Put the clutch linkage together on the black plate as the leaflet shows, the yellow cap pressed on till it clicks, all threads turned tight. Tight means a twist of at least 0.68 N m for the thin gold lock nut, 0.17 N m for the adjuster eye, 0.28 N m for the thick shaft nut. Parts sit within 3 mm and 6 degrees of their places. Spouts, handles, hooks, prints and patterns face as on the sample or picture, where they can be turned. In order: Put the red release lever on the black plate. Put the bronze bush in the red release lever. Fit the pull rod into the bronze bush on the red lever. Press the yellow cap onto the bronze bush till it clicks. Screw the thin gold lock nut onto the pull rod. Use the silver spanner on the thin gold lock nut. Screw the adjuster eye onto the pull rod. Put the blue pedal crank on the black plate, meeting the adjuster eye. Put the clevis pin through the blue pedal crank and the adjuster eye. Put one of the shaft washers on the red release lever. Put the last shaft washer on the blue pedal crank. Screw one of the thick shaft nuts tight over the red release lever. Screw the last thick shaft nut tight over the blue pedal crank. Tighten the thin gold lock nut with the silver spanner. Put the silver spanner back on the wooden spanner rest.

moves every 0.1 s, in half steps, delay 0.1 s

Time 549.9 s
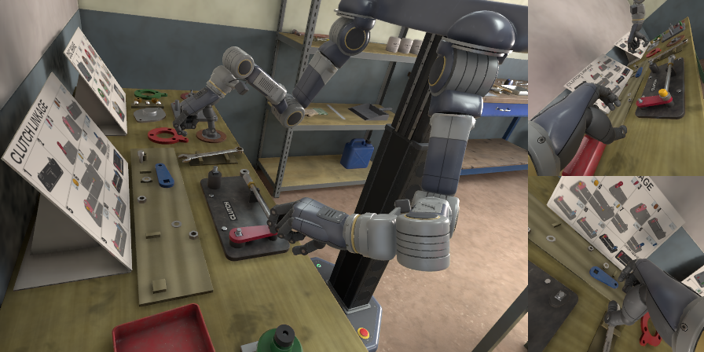C531 R463604459499600499411499454027t516518606i516576608m506544574r490540566l478539560e534593518 L527600364462589526574547451040t515481624i524426625m506425625r490460566l478460559e608595390

R437560478
R444564480
R455562486
R468556490
R481544495
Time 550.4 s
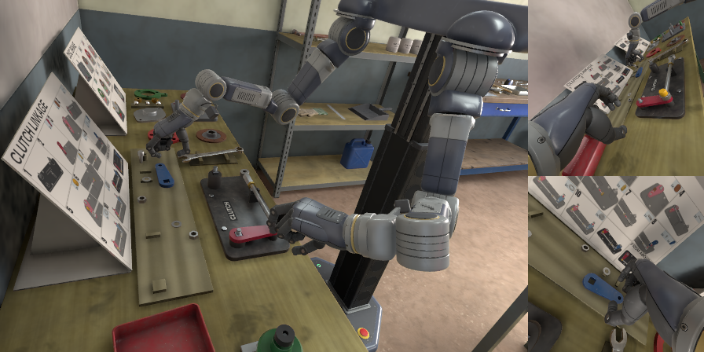C531 R447621453499600500411499454027t516518606i516576608m506544574r490540566l478539560e529589515 L527601364462589526574546451040t515481624i524426625m506425625r490460566l478460559e608595390

R490528497
R496512500
hold
hold
R503498501
hold
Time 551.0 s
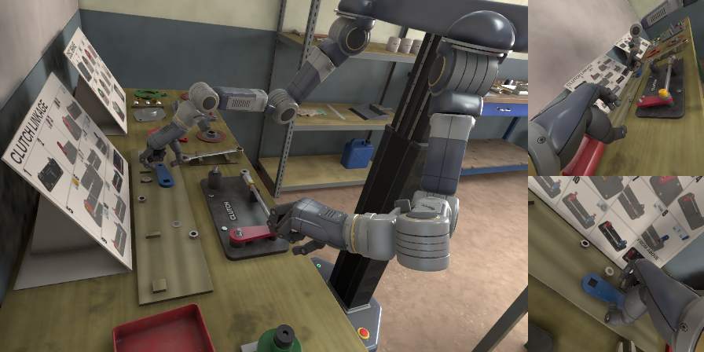C531 R445627452498600499411498455027t516518606i516576608m506544574r490540566l478539560e529589514 L527601364462589526574547451040t515481624i524426625m506425625r490460566l478460559e608595390

hold
hold
R502498499
hold
R501498502
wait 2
R503506501
R503516501
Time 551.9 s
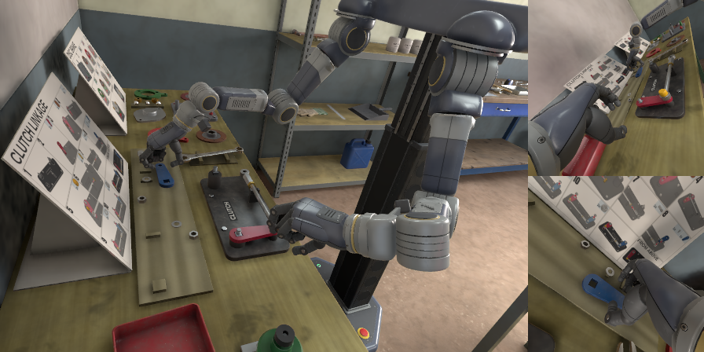C531 R445627452498600499411498455027t516518606i516576608m506544574r490540566l478539560e529589514 L527600364462589526574547451040t515481624i524426625m506425625r490460566l478460559e608595390

R503522501
R503524501
R503524501
R503518501
R501510502
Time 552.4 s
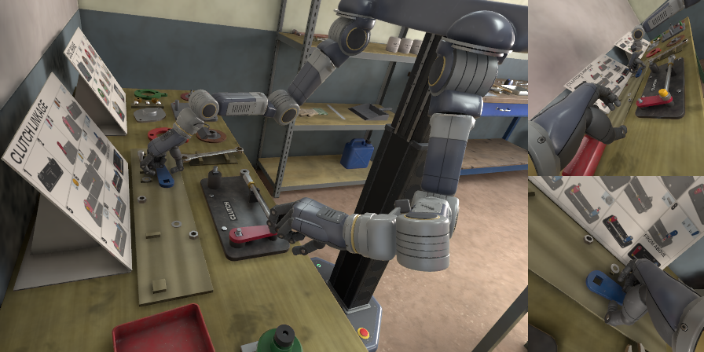C531 R445633452498600499411498454027t516518606i516576608m506544574r490540566l478539560e529590514 L527601364462589526574547451040t515481624i524426625m506425625r490460566l478460559e608595390

R501502502
hold
hold
R501500502
R501502502
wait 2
Rt501505500i501495500
R503500501
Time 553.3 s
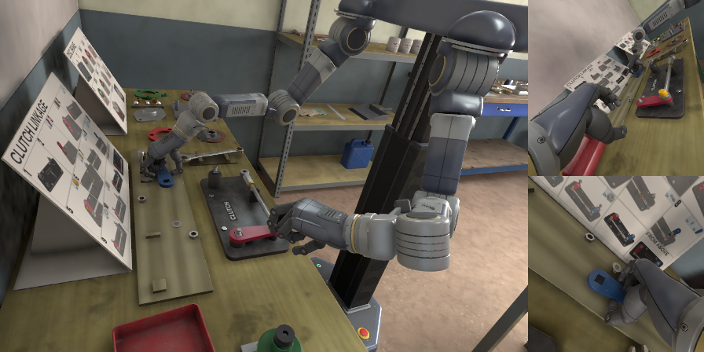C531 R445634451498600499411498455026t516518606i516575608m506544574r490540566l478539560e530590514 L527600364462589526574547451040t515481624i524426625m506425625r490460566l478460559e608595390

hold
Rt500501500i500495500
Rt500497500i500495500
R501500502i500495500
Rt500502500i500497499m500500499r500500499l501500499
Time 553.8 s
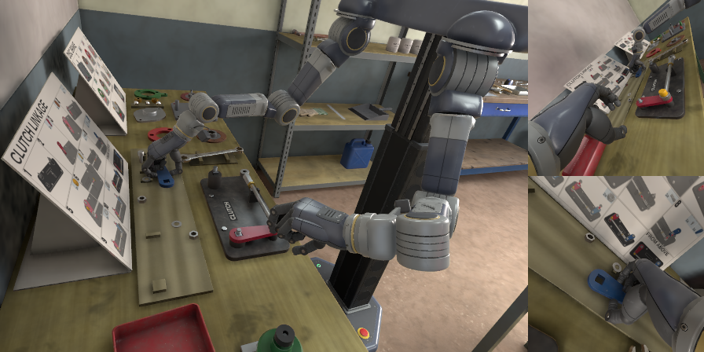C531 R445634451498600499411498455022t516520606i517568608m506544574r490540566l478539560e530590514 L527601364462589526574547451040t515481624i524426625m506425625r490460566l478460559e608595390

Rt500508498i501494497m500500497r500500497l501500497
Rt501512497i502491495
Rm500500497r500500497
Rt501511497i502488495m500500497r500500497l501500497
R501496502m500500497
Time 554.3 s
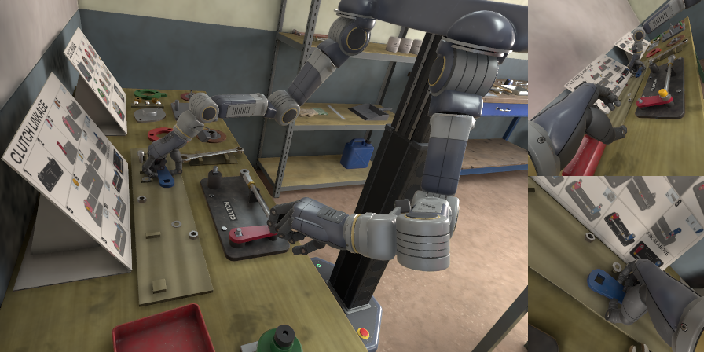C531 R445634452499600499411498455018t517523606i518568607m506544570r490540562l479539556e530590514 L527600364462589526574547451040t515481624i524426625m506425625r490460566l478460559e608595390

R501494502m500500497r500500497
R501488502500502500500m500500497r500500497l500500498
R501480502500504500500
R504468500501510502500i502487495m500500497r500501497l500501498 L503498503
R509462501501516502500
